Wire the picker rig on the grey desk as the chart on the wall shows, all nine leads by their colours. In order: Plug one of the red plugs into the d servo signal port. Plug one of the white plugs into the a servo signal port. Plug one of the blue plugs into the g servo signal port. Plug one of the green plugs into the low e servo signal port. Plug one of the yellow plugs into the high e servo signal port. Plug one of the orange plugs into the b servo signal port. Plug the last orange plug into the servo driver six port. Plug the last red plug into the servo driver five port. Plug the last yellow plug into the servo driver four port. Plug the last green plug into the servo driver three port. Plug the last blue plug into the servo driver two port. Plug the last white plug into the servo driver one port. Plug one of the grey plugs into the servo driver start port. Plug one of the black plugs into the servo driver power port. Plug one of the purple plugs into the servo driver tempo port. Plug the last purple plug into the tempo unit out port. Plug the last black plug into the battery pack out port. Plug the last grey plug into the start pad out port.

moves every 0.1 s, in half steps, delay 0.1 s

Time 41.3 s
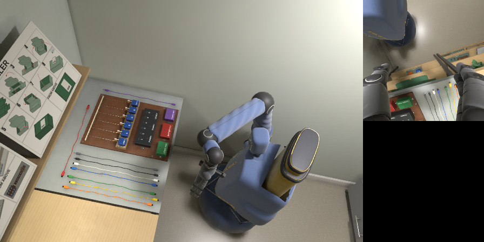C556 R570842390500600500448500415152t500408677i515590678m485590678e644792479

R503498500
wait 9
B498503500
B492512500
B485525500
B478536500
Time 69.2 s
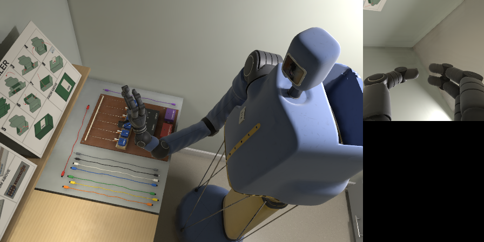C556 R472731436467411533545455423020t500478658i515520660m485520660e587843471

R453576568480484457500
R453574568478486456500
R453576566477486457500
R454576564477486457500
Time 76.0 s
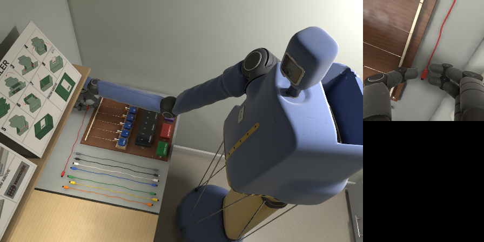C556 R399881515500600500401500483020t500478658i515520660m485520660e525815477

R501504501
R500502503
R501504501
R501504501
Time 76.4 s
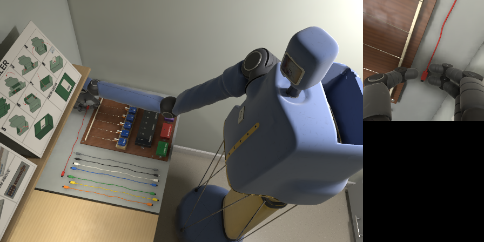C556 R399883515500600500401500483020t500478658i515520660m485520660e524815477

R503504503
R502502504
R502504504
R500504503
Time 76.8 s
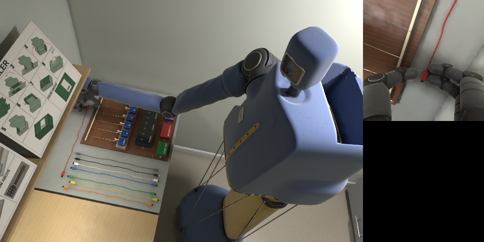C556 R399885516500600500401500483020t500478658i515520660m485520660e524814478

R500504503
R501504501
R503504503
R503504503
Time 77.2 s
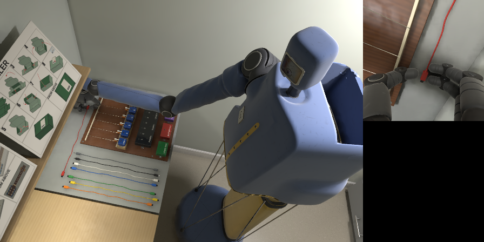C556 R398886517500600500401500483020t500478658i515520660m485520660e524814478

R500502503
R500502503
R500504503
R503496497
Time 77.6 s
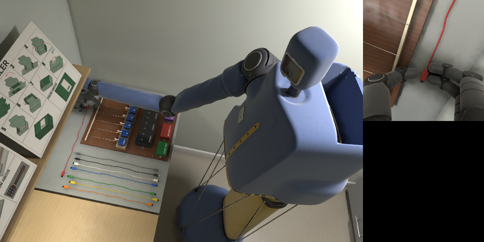C556 R398888518500600500401500483019t500479658i515520660m485520660e523813479

hold
Rt500500501
hold
hold
hold
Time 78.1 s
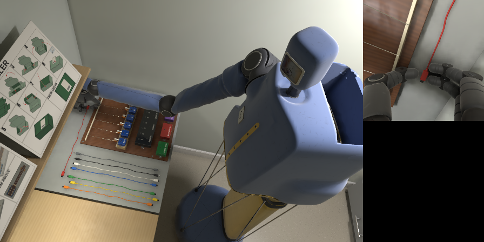C556 R398887518500600500401500483019t500479659i515520660m485520660e523814478

R497496494
R491496495
R490496496
R490496499
R490498499
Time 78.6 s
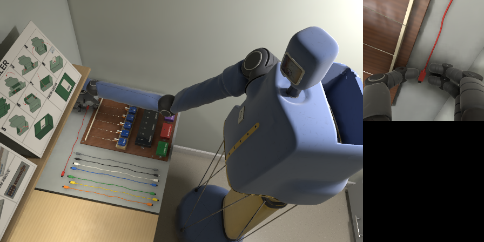C556 R396887517500600500401500483019t500478659i515520660m485520660e521812479

R490498502
R492498500
R492498500
hold
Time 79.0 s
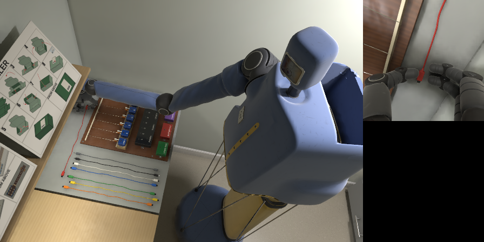C556 R394888518500600500401500483019t500478659i515520660m485520660e518810479

hold
hold
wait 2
R501498499
R501500499
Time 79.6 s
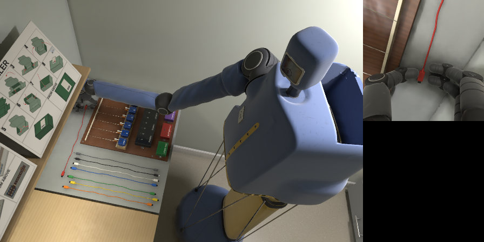C556 R393888518500600500401500483019t500478659i515520660m485520660e518809479

R501500499
R503502497
R503496497
hold
hold
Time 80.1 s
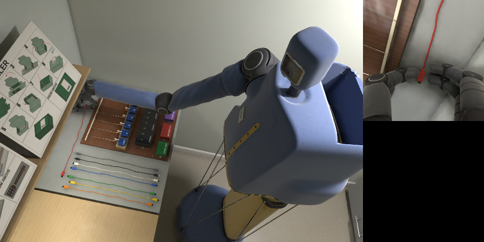C556 R393888518500600500401500483019t500479659i515520660m485520660e518809479

hold
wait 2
R503496500t500505500i500495500m500495500
R504498501
Ri500495500m500495500
